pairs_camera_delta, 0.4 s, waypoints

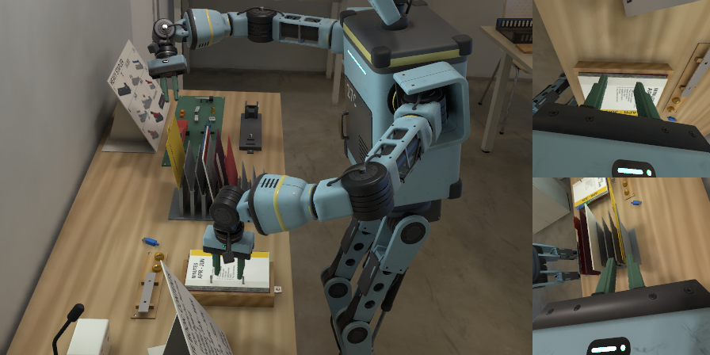R -287 -242 2037, 14 98 -17, -99 15 8, 18. L -89 224 1607, -4 78 63, -98 -15 13, 45. Base. Camera 1916, 4 -86 -51

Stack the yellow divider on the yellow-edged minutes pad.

R: position x=+12 y=+69 z=-1 rotation rx=+0.1 ry=+0.2 rz=+0.2 | L: position x=+0 y=+0 z=+0 | base forward=+0 left=+0 turn_left=+0.0
